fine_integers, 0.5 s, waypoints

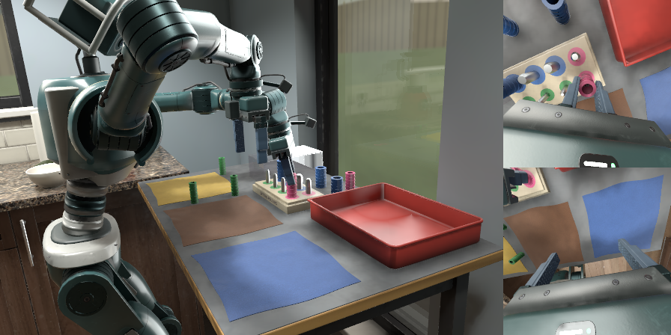R 308 -280 208, 0 0 -100, 0 -100 0, 110. L 475 -152 85, 17 -12 -98, -58 -82 0, 27. Base. Camera -12 -1052 406, 37 89 -27, 91 -40 -6
30802,-27995,20799,-31407,10,-10,11000,47457,-15235,8489,29181,-9289,3138,2695,0,0,0

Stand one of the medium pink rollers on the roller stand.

30804,-28002,20811,-31407,10,-10,11000,47470,-15235,8356,29180,-9284,3147,4195,-6,-3,0
